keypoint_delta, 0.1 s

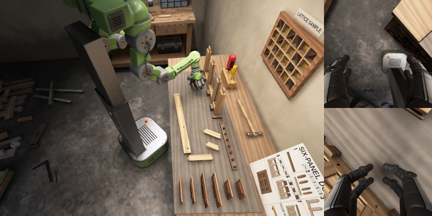R 209 931 912, 13 94 -31, -66 31 69, 21, tips 19 -18 146, 18 19 147, -18 19 147, -18 -19 146. L -207 758 1350, 0 100 0, 65 0 -76, 126, tips 18 74 147, 18 -74 147, -18 -74 147, -18 74 147. Base. Camera 989, -6 78 62, 100 8 0

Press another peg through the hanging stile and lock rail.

R504507452504488477483491465t500501500i500500500m500501500r500500500 L500500500 B500500500
